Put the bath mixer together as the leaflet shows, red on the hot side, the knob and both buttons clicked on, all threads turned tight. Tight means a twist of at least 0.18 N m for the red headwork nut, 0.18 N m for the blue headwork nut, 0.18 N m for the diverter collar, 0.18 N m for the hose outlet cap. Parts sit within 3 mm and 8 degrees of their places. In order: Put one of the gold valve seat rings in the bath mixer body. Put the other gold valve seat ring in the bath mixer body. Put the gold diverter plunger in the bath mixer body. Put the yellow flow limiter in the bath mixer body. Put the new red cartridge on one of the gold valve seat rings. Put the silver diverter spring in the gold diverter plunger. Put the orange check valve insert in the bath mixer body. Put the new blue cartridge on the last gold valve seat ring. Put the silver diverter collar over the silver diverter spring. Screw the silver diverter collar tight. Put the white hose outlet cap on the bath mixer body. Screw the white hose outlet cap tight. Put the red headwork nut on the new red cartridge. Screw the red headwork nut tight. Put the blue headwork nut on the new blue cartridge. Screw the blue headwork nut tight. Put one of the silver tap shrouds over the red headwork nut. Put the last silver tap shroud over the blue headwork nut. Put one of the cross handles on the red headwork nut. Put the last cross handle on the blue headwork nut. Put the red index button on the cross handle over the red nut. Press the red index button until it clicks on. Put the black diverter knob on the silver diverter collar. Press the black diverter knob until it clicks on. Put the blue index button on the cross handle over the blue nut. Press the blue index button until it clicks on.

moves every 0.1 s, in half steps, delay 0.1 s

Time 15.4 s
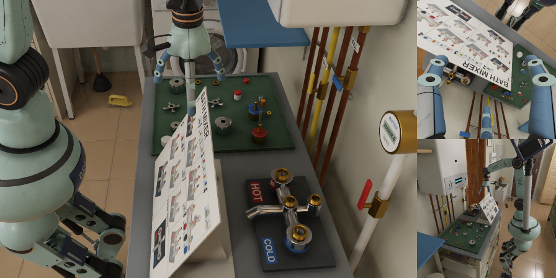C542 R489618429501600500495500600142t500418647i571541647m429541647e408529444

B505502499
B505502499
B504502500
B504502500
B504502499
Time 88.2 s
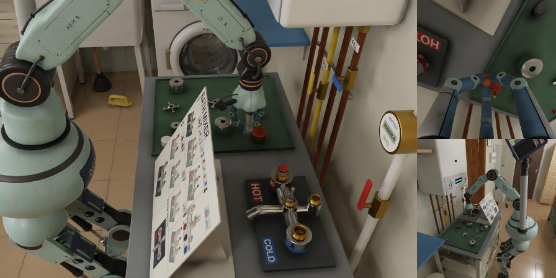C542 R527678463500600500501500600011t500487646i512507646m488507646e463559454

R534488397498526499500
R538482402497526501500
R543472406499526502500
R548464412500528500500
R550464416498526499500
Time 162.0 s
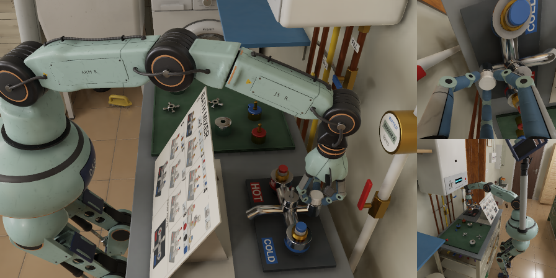C542 R564679403500600500429500570031t500479647i521511647m478514647e482600425

R500502500500616500500t500506496i489495495m511493496
R498500499499618502500t500507497i488494495
R498500499499618502500t500508497i487494494m511493496
R500500500498618499500
R500500500498618499500t500507497
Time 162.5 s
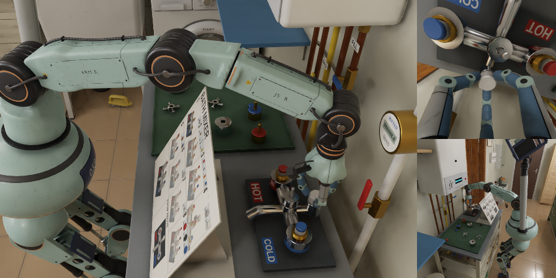C542 R564679403500600500525500597028t500480646i520511646m480512646e482600425

R500500500499616502500i487495495
R500500500499618502500
R500500500500620500500
R500500500498618499500
R501500498498618499500
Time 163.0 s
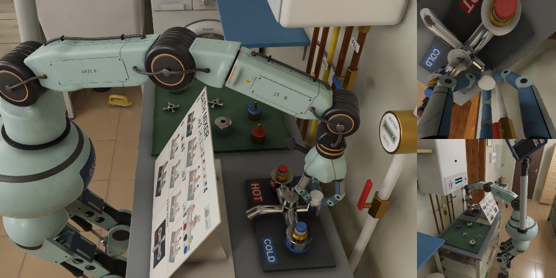C542 R564679404500600500598500521028t500479646i521510646m480512646e482599425

R501500498500616500500
R501500498500620500500
R501500498499620502500
R501500498499618502500
R499500497498618499500
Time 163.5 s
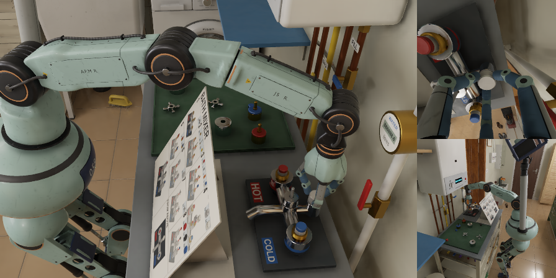C542 R564679404500600500562500422028t500478646i520510646m480511646e482600425

R499500497498620499500
R499500497500618500500
R499500497500610500500t501509497m510496496
R499500497499570502500
R499500497499524502500
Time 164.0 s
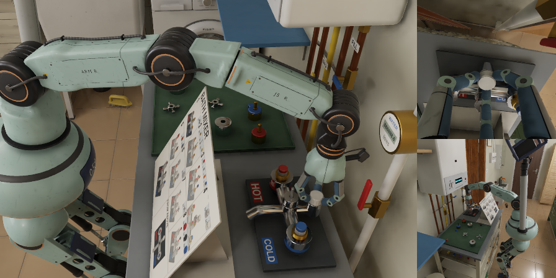C542 R564679404500600500455501411028t500478646i520509646m480511646e482600425

hold
hold
R498498499t500507497i491497496m508496497
R498496499500492500500t500502499i497499499m503499499
R498496499500452500500t500499500i501501500m499501500
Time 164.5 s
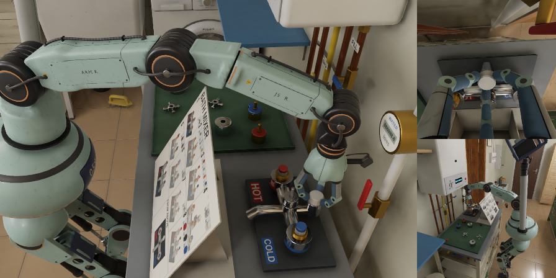C542 R564679404500600500452500412029t500478646i520510646m480511647e482600425

R498494499500410500500t500497500i502501500m497502500
R498496499500390500500t500496500i503502500m497503500
R498498499501388498500m498502500
R500500500503386499500i502501500
R498500499502386501500t500499500i501501500
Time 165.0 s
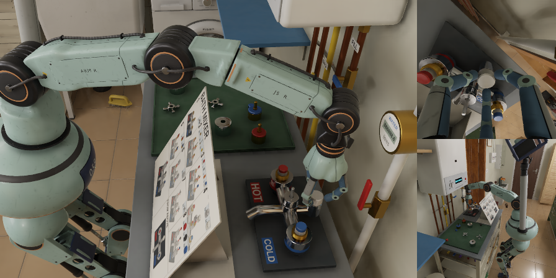C542 R564678404501600500544500410038t500473647i524512646m476514647e482599425

R498502499500386500500i501502500
R500500500500388500500i500502500
R500500500500388500500
R498502499502386501500
R498500499502386501500
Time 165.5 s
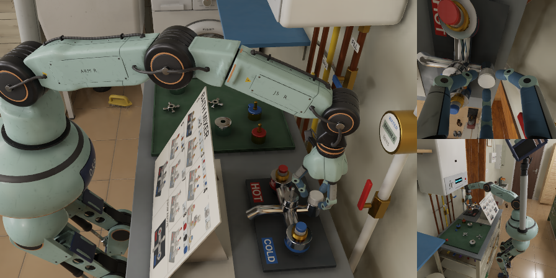C542 R564679404500600500598500483039t500473647i524514647m476514647e482599425

R500500500500386500500
R501500498500388500500
R500500500500386500500
R500500500500386500500
R502500501500388500500
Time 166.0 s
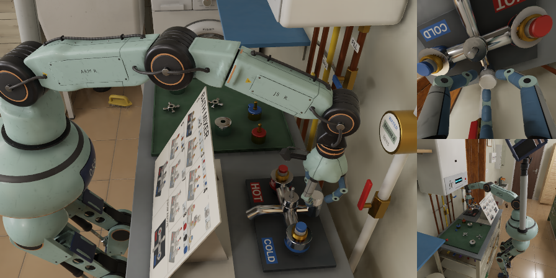C542 R564679403500600500554500584039t500473647i524514647m476514647e482599425

R500502500502388501500
R501504498502388501500
R501502498501388498500
R502502501501394498500
R502500501500432500500
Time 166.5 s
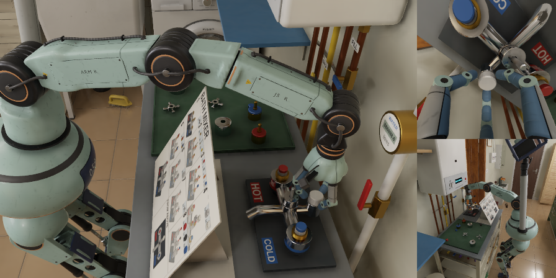C542 R564679403500600500456500590039t500473647i524514647m476514647e482599425

hold
hold
Ri502500500
Rt500505500i497497500m504497500
R498500499500508500500
R498500499500520500500t500505500i497498500m504497500
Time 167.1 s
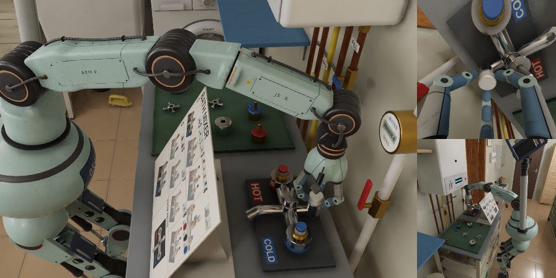C542 R564679403500600500447500585037t500474647i523513646m477513647e482600425

R500500500500536500500t500505500i496498500m500500499
R500500500500554500500t500505500i496498500m500500499
R500500500500580500500t500503499i496499499m505496498
R500502500498602499500t500505497i492496496m510493496
R500502500498612499500t500506497i490495495m512493496
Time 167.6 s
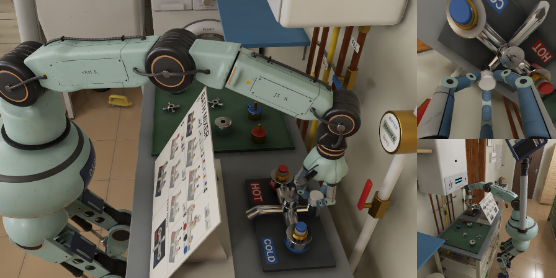C542 R564679403500600500487500599030t500479647i520511647m478513647e482600425

R500500500500610500500t500507497i489495495m511493496
R498500499500612500500t500508496i487495494m511493495
R500500500499612502500i486495494m511493495
R500500500499614502500
R500500500498614499500i486496494
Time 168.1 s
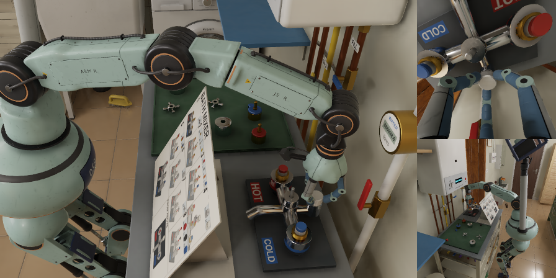C542 R564680404500600500579500561028t500480646i521510646m480512646e482600425

R500500500498612499500
R500500500500614500500
R501500498500614500500
R501500498500614500500i484500495m508491496
R501500498499612502500i482503495m506487496
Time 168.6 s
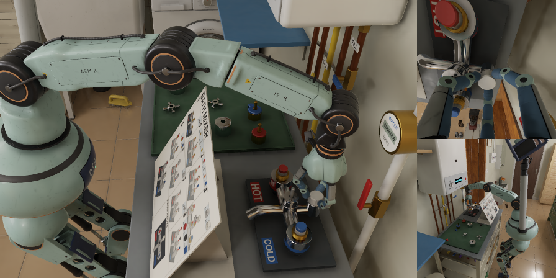C542 R564680404500600500592500461029t500479646i522506646m483515646e482599425

R501500498497614501500i482504495m504485496
R501500498498616499500
R499500497498608499500i483506495m504483495
R498500496500568500500
R498500499
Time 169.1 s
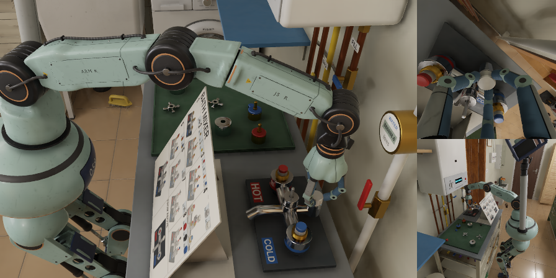C542 R564680404500600500514500401028t500478646i520508646m482515646e482599426

R498500499500506500500
R497500498
hold
Rt501508497i491499496m505489496
Rt500503499i496501499m502496499
Rt500499500i501501500m499501500
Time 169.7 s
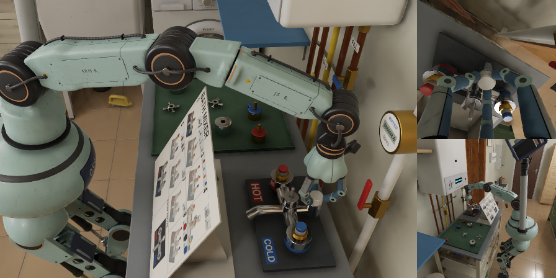C542 R564680404500600500503500400029t500478646i521506646m481513647e482599425

Rt500497500i502503500m497502500
Rt500495500i503504500m495503500
Rt500483500i513512500m486507500
Rt500481500i515513500m484507500
Rt500487500i511510500
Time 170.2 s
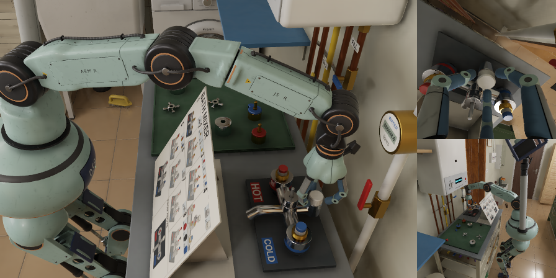C542 R564680404500600500503500400051t500465647i530514646m472518647e482599425

hold
hold
R500496500
R500472500
R497446501500498500500
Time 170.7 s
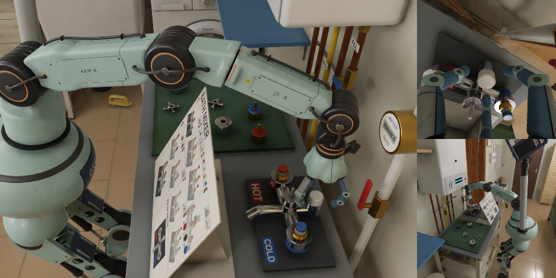C542 R564677404500600500503500400070t500457647i537521646m463522647e481598425

R478440500500492500500
R454448500500484500500
R426472510500470500500
R407496523502456501500
R403510543501444503500
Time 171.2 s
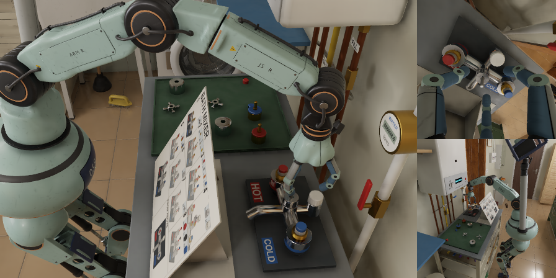C542 R549667406501600500525500403070t500457647i537521646m462522647e471573428

R407514558501438503500
R418516570501434503500
R427516579502430501500
R439516589502426501500
R450516594501426503500
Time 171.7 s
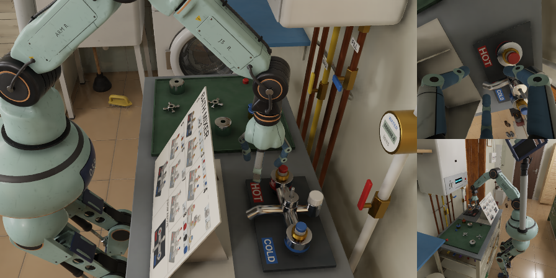C542 R530671423501600500573499431070t500457647i537521646m462522647e462558436

R462516602501424503500
R473516603502426501500
R488516603502428501500
R503516606502428501500
R518516604502432501500
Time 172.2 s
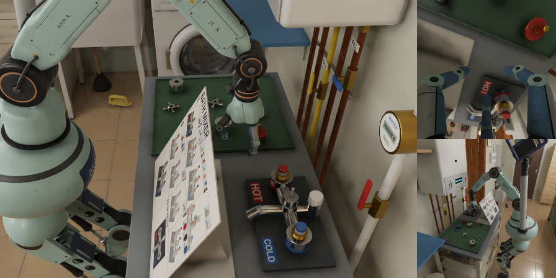C542 R523675450500600500600500494070t500457647i537521646m462522647e459554448

R531516603500436500500
R544516595500442500500
R552516586503450499500
R550514565503464499500
R542510545501478498500
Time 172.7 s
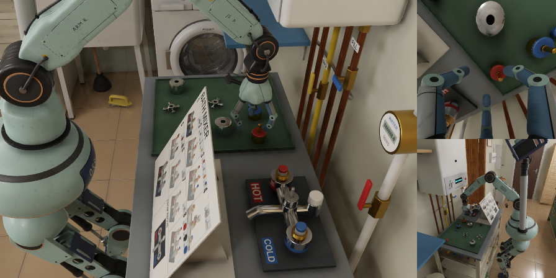C542 R533680476500600500588500547070t500457647i537521646m462522647e466563460

R523504523501490498500
hold
R500498500
R500500500500500500500
hold
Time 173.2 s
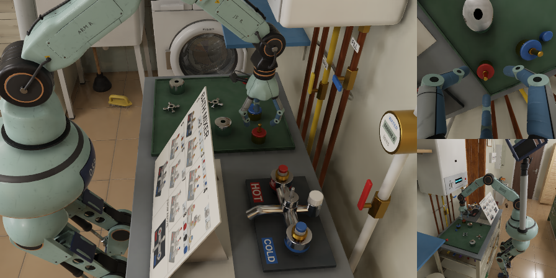C542 R537680481500600500585500553070t500457647i537521646m462522647e469568463

R500504500t500505500i496498501m504497500
R502520497
R505540493t500505500i496498500m504498500
R503554495t500505500i495497500m505498500
R501554498t500506500i495497500m505498500
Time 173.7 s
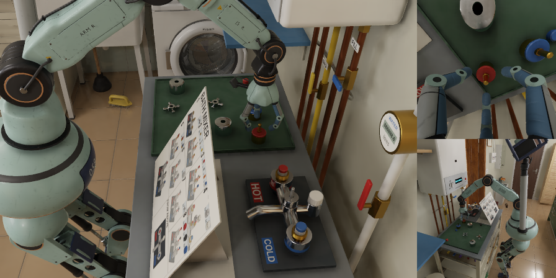C542 R538686480500600500585500553061t500462647i534519647m466519647e471571463

R498546499t500505500i495497500m505497500
R500532500t500506500i495497500m504497500
R500518500t500506500i495497500m504497500
R500508500t500506500i495497500m504497500
Rt500506500i495497500m505498500
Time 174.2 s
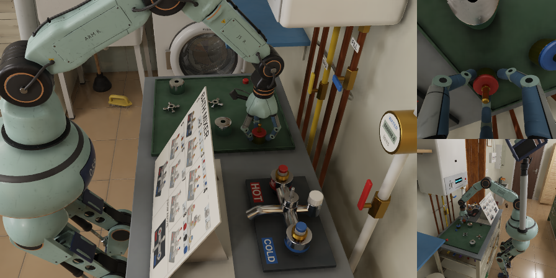C542 R538696480500600500585500553043t500472647i525515647m473515647e474577464

Rt500500499i495497500m500500499
Rt500502499i498499499m502498499
Rt500507498i493496497m507495497
R499498497t500510497i491495496m512493496
R498482496
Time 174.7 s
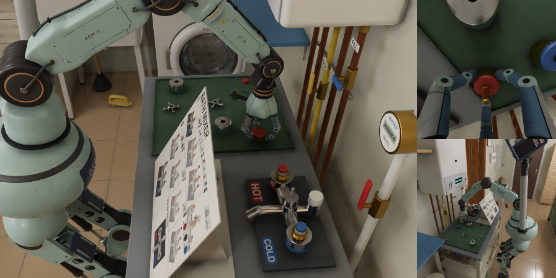C542 R538696480500600500585500553039t500474647i523514647m474515646e474577464

R497464491500496500500i491494496
R485452468500478500500
R475448444500456500500t500509497i490494496m511493496
R469456425502436501500t500510496i489493495m513492495
R468464415502424501500t500511496i487493495m514491495
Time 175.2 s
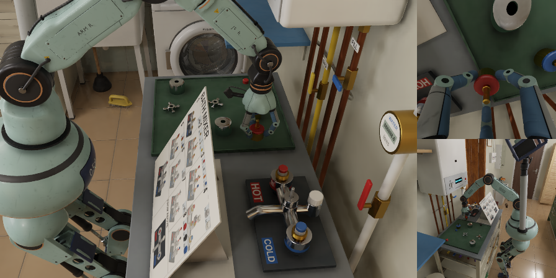C542 R533684469500600500565500576039t500474647i523513646m474515646e468566458

R473470416499418502500t500512495i487492494
R478474422499416502500t500512496m514491494
R482476423500414500500
R489474424500416500500i487492494
R495474422500414500500
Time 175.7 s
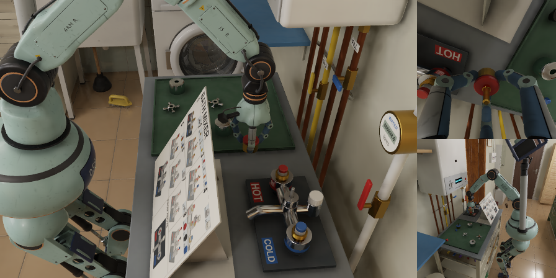C542 R528677447500600500493500600038t500474647i523513646m475515646e462558447

R504474423499414502500
R520474424499416502500
R537474428500416500500
R558474443500418500500
R576474460500424500500
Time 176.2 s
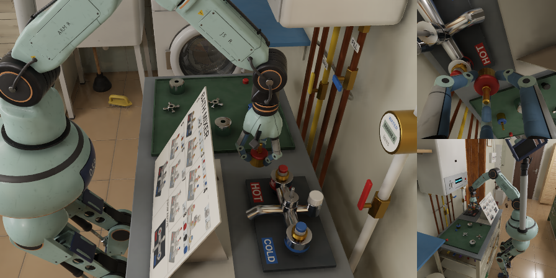C542 R535670428500600500425500566038t500474647i523513646m475515646e464560439

R574482480500444500500
R557492495500468500500
R530498501499484497500
R509500501
hold
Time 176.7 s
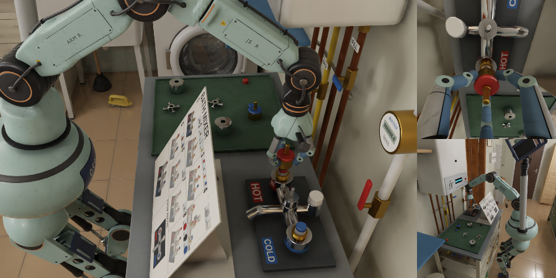C542 R547668425500600500409500541038t500474647i523513646m475515646e470568437

R500498500
R502502501500500500500
R503520499500492500500
R501538498500486500500t500511496i488493495m513492495
R501542498502490501500
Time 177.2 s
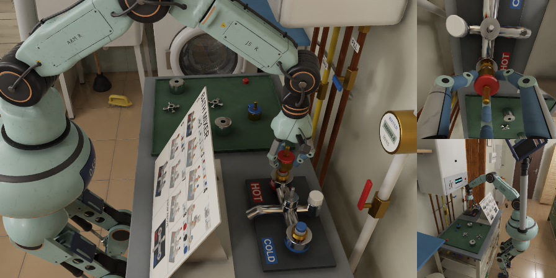C542 R547672425500600500407500536038t500474647i523513646m475515646e471570437

R500532500500504500500t500510496
R500518500500548500500m512492495
R498508499500594500500i489493495
R498502499498616499500
R498502499498620499500
